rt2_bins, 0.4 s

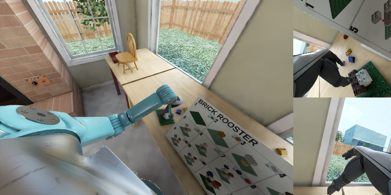R 571 -393 313, 70 1 -71, 51 -70 50, 96, tips 15 -12 123, 21 106 124, 4 106 125. L 558 144 98, 14 26 -95, -87 49 1, 28, tips 15 -17 124, 15 -77 125, 6 -43 74. Base. Head 36 46. Camera 156 47 584, 56 41 -72, 59 -81 0

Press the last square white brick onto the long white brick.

0 128 128 128 128 128 128 0 128 128 128 128 128 128 128 128 128 155 128 129 89 150 163 178 128 128 128 128 128 128 128 128 128 128 128 128 128 128
